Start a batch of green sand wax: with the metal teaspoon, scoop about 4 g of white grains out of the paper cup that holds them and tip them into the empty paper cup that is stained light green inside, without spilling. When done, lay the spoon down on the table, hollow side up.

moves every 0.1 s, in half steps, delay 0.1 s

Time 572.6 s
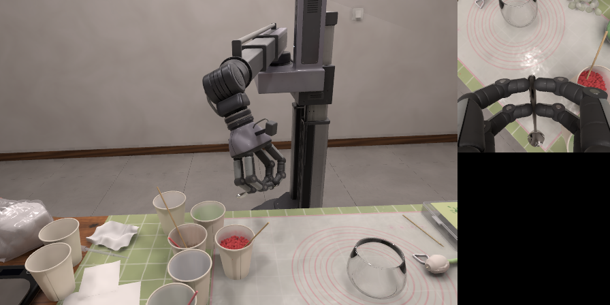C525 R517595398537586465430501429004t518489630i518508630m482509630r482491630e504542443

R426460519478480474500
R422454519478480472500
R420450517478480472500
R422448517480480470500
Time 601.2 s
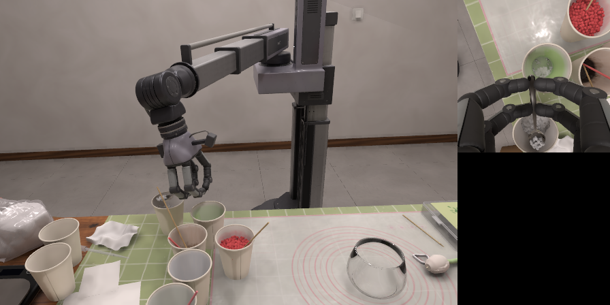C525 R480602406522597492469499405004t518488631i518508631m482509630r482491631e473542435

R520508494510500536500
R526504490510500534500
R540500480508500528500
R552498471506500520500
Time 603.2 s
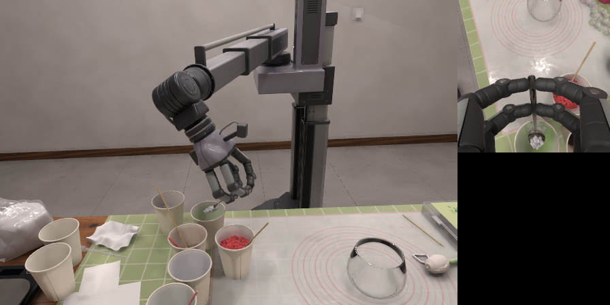C525 R505593393553583483468501405004t518489631i518509631m482509630r482491631e483542426

R480450506488500466500
R478448506490500466500
R482456506492500472500
R486468506494500480500
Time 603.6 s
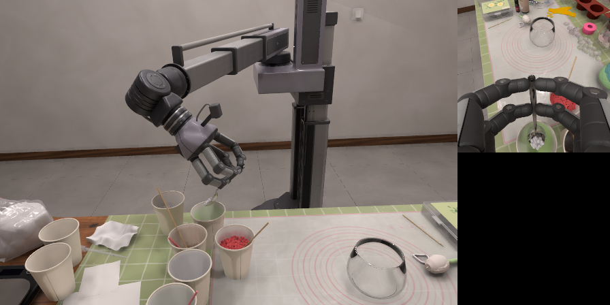C525 R502583394571566477469501405004t518489631i518509631m482509630r482491631e469542430

R494484502496500490500
R496494500
R498500500500500498500
R500500500
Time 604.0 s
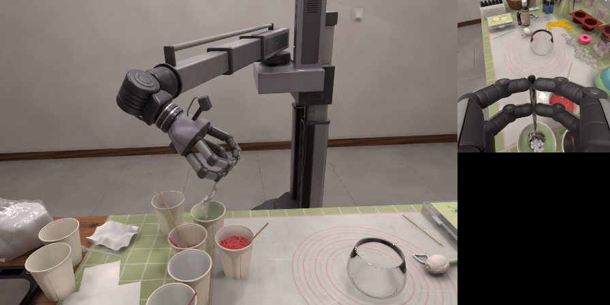C525 R500580394575561476469501405004t518489631i518509631m482509630r482491631e464542432

hold
hold
hold
R500504500
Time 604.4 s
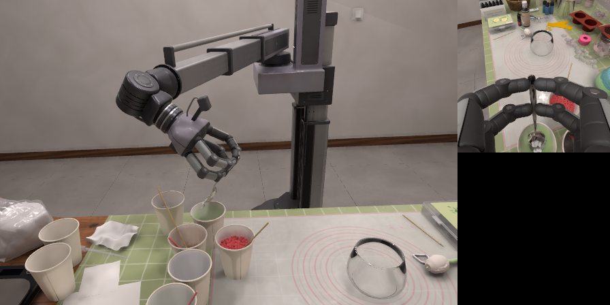C525 R500580394576561476469501405004t518489631i518509631m482509630r482491631e464542432

R500516500e500514500
R500534500e500532500
R500548500e502544500
R500554500e502548500
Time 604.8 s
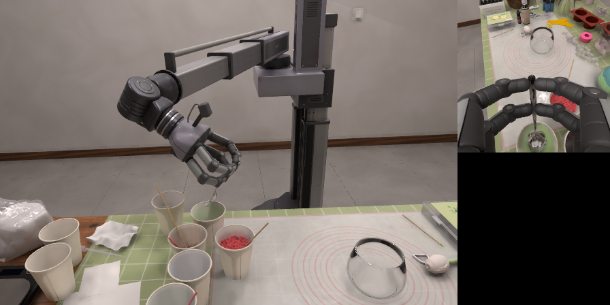C525 R500584394576561476469501405004t518489631i518509631m482509630r482491631e464546432

R500550500e502546500
R500542500e498542500
R500524500e498524500
hold
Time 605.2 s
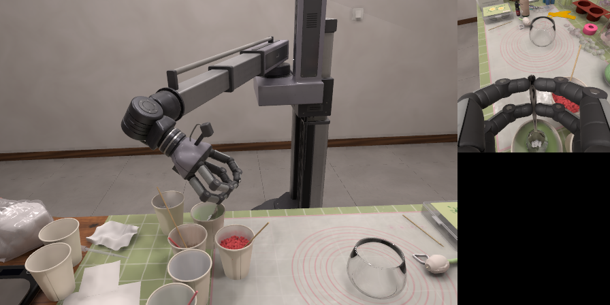C525 R500594394576561476469502405004t518489631i518509631m482509630r482491631e464555432

hold
hold
hold
R494490502498500494500
R490480502496500488500
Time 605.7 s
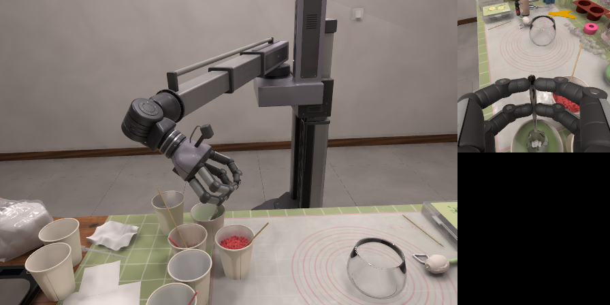C525 R500594394576561476469501405004t518489631i518509631m482509630r482491631e464557432

R486472504496500484500
R486468504494500482500
R484464504494500482500
R482464504494500480500
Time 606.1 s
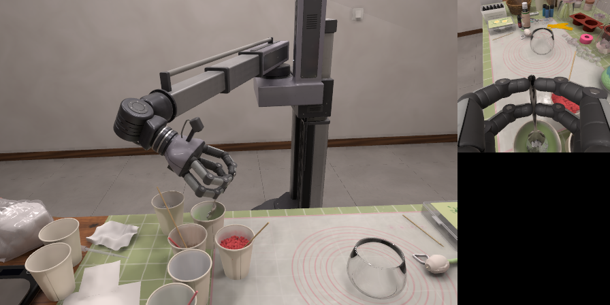C525 R498588395582552474469502405004t518489631i518509631m482509630r482491631e459557433

R480462506494500480500
R480462506494500480500
R480460506494500480500
R478462506494500480500
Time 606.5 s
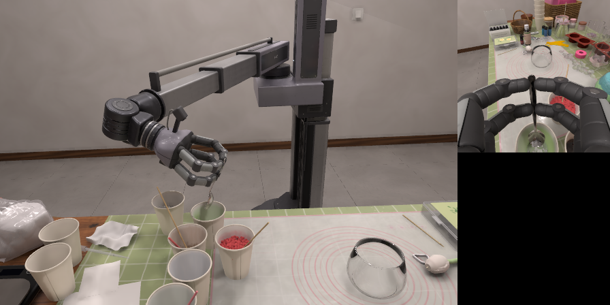C525 R494581396588539472469502405004t518489631i518509631m482509630r482491631e452557435

R478464508494500482500
R482468506496500484500
R490480504
hold
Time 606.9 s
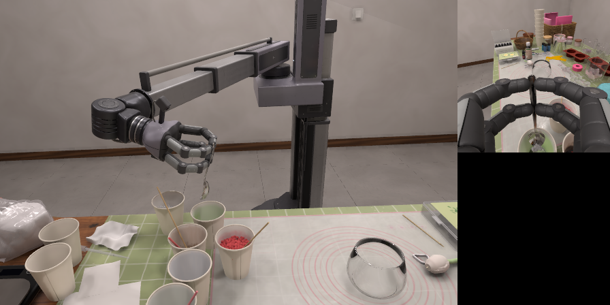C525 R490573397592527471469503405004t518489631i518509631m482509630r482491631e446557437

hold
hold
R520500498
R544504498500500502500i500494496
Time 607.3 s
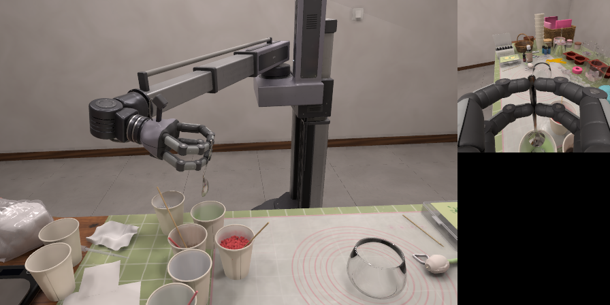C525 R490572397592525471469503405004t518489631i518509631m482509630r482491631e445557437

R574518497502500510500
R588538497506500520500
R588560497510500530500
R582576497512500538500
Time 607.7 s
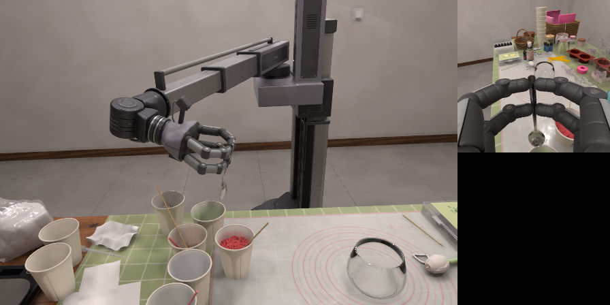C525 R503576397591532472469503405004t518489631i518509631m482509630r482491631e458557437

R572582497514500544500
R570586497513500548500
R570582497515500548500
R566576499515500548500
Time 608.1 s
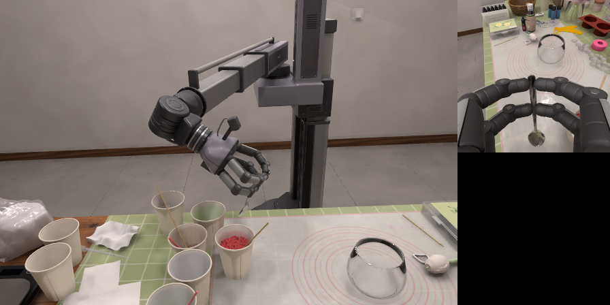C525 R518593396577559476469502405004t518489631i518509631m482509630r482491631e479557434

R560566499514500546500
R558558497514500546500
R554550497514500544500
R554544497514500544500
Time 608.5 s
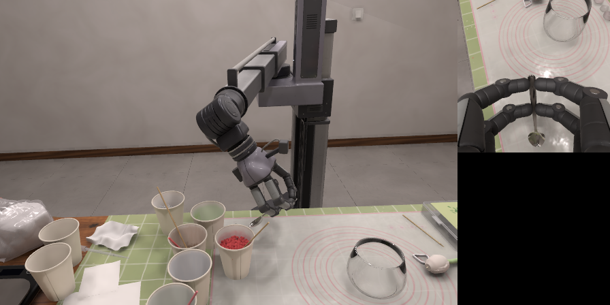C525 R530607396554583483468501405004t518489631i518509631m482509630r482491631e504556431

R552538499512500542500
R552530497512500542500
R552524497512502540500
R550516497514502540500
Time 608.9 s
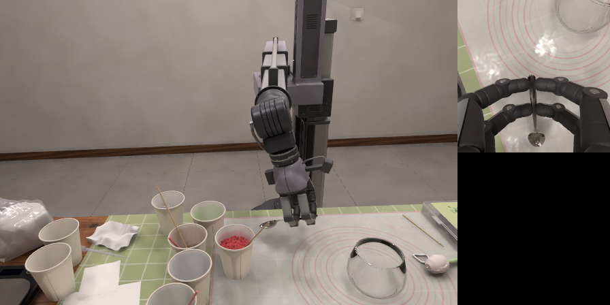C525 R540616396526596491468500405004t518489631i518509631m482509630r482491631e528557426

R550510499514500540500
R550502497512500538500
R540498498510500530500
R526496500506500522500
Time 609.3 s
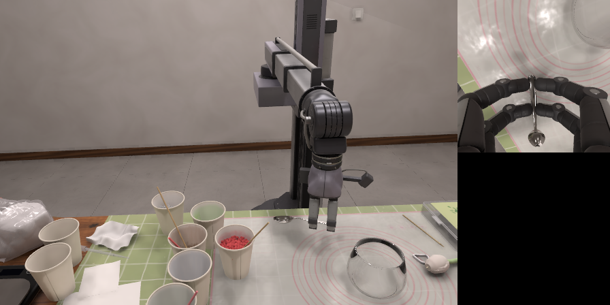C525 R550618395498600499468499405004t518489631i518509631m482509630r482491631e552557421

R512498498
R506500500502500504500
hold
hold
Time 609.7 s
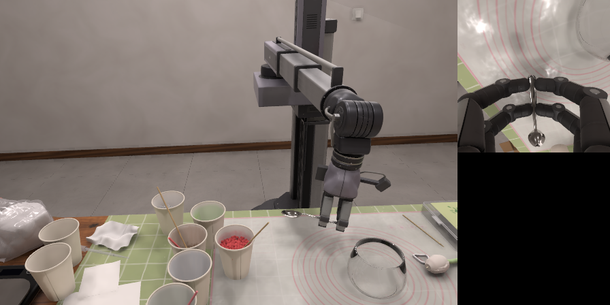C525 R553617395488599502468498405004t518489631i518509631m482509630r482491631e560556419

hold
R500510500e498510500
R500528500e498526500
R500544500e498542500
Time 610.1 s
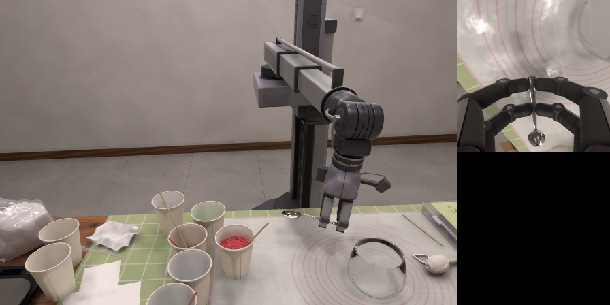C525 R553619395488599503468499405004t518489631i518509631m482509630r482491631e560557419

R500550500e498548500
R500542500e498542500
R500526500e498526500
hold
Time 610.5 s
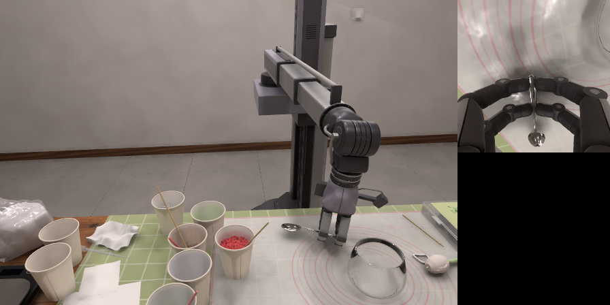C525 R553628395488599503468499405004t518489631i518509631m482509630r482491631e560566419

hold
hold
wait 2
R500502500
R500504500
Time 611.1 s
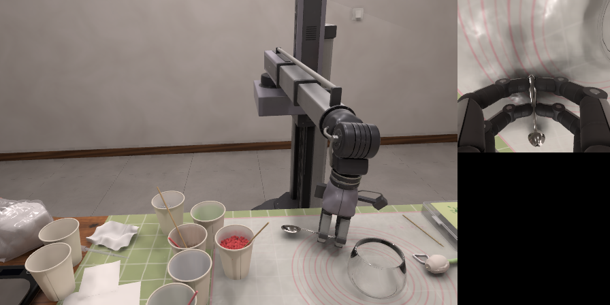C525 R553628395488599503468499405004t518489631i518509631m482509630r482491631e560567419

R500506500
R500506500
R500508500
R500508500
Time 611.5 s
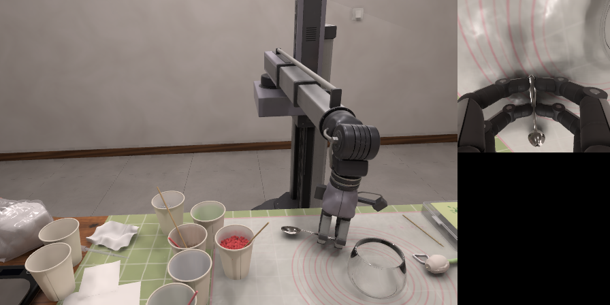C525 R553629395488599503468499405004t518489631i518509631m482509630r482491631e560568419

R500508500
R500500500
hold
hold
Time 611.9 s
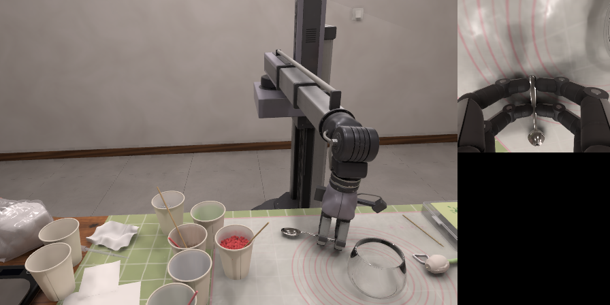C525 R553630396488599503468499405004t518489630i518509630m482509630r482491630e560570419

R500498500
hold
Rt500502499i500495497m500497499r500505497
Rt500501500i500498499m500499500r500502499
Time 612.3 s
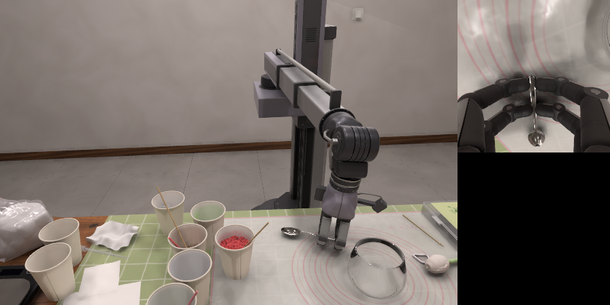C525 R553630395488599503468499405004t518489630i518509630m482509630r482491630e560569419

Rt500499500i500501500m500501500r500499500
Rt500498500i500502500r500498500
Rt500497500i500503500m500503500r500498500
Rt500495500i500506500m500506500r500494500
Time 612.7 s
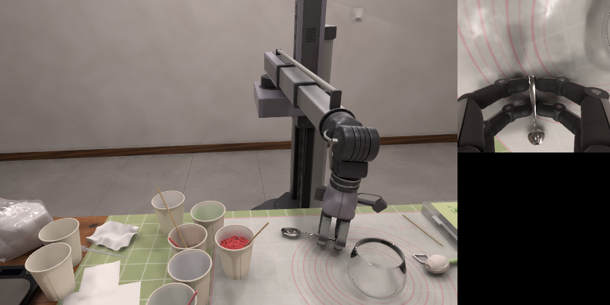C525 R553630395488599503468499405006t518487630i518510630m482510630r482490630e560569419

Rt500491500i500511500m500511500r500489500
Ri500510500m500510500r500489500
Rm500507500r500493500
hold
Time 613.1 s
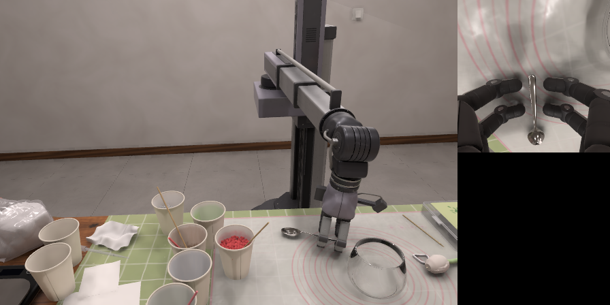C525 R553630395488599503468499405025t518479630i518520630m482520630r482479631e560569419

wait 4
R500496500
R500484500e500484500
R500468500e500468500
R500452500e502458500
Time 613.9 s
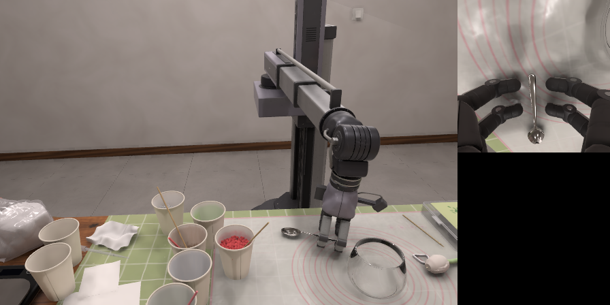C525 R553629395488599503468499405028t518478630i518522630m482522630r482478631e560568419

R500442500e502454500
R500440500e502454500
R500442500e502454500
R500442500e500454500
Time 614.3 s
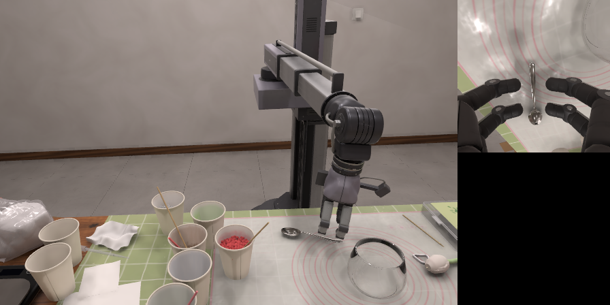C525 R553619395487599503468499405028t518478630i518522630m482522630r482478631e561558419

R500444500e500454500
R500450500e498454500
R500466500e498466500
hold
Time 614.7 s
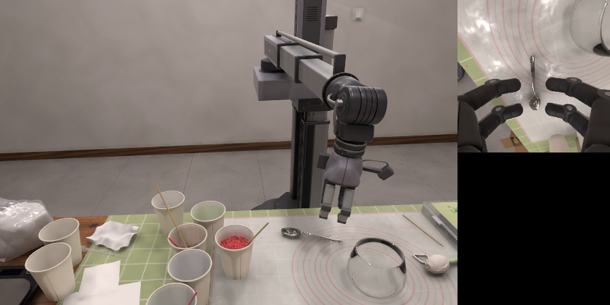C525 R553609395488599503468499405028t518478630i518522630m482522630r482478631e561548419

hold
hold
hold
hold
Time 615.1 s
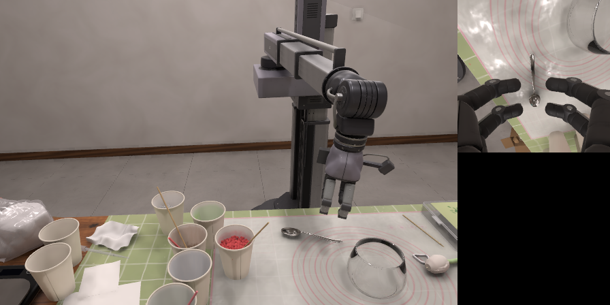C525 R553608395488599503468499405028t518478630i518522630m482522630r482478631e560547419

hold
hold
hold
hold
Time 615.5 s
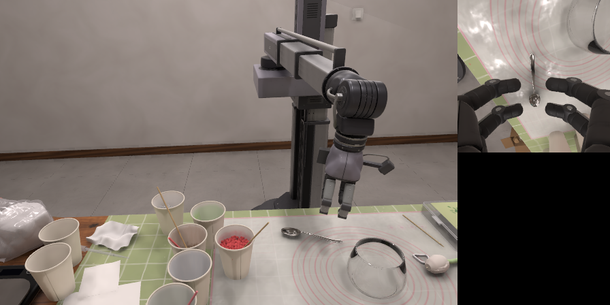C525 R553608395488599503468499405028t518478630i518522630m482522630r482478631e560547419

hold
hold
hold
hold
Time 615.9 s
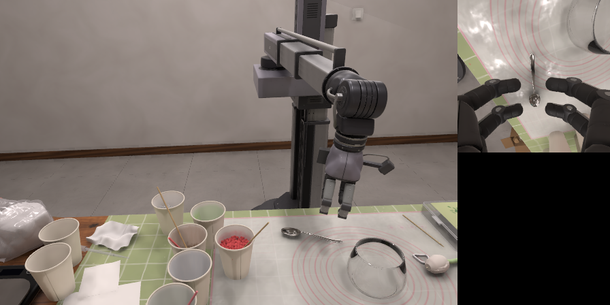C525 R553608395488599503468499405028t518478630i518522630m482522630r482478631e560547419

done
